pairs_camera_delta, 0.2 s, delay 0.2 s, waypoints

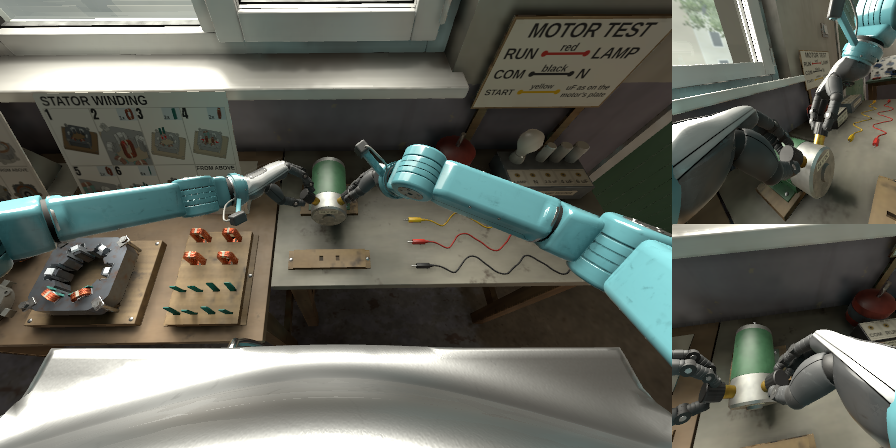R 36 -68 624, -65 39 66, 43 -53 73, 20, tips 15 30 124, 24 64 125, 6 64 125. L -73 -66 624, 64 37 67, -44 89 -8, 19, tips 15 -30 124, 24 -65 125, 6 -64 125. Base. Head 0 60. Camera 1417, 0 -50 -87

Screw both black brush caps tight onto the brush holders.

R: position x=+0 y=-2 z=+1 rotation rx=-32.2 ry=+19.3 rz=+32.1 grip=-16 thumb thumb_x=+3 thumb_y=+19 thumb_z=-6 index index_x=-1 index_y=-10 index_z=-3 middle middle_x=+0 middle_y=-9 middle_z=-3 | L: position x=+1 y=-2 z=+0 rotation rx=+31.6 ry=+18.8 rz=+32.9 grip=-15 thumb thumb_x=+1 thumb_y=-21 thumb_z=-7 index index_x=-1 index_y=+9 index_z=-3 middle middle_x=+0 middle_y=+10 middle_z=-4 | base forward=+0 left=+0 turn_left=+0.0 | head pan=+0.1 tilt=-0.1
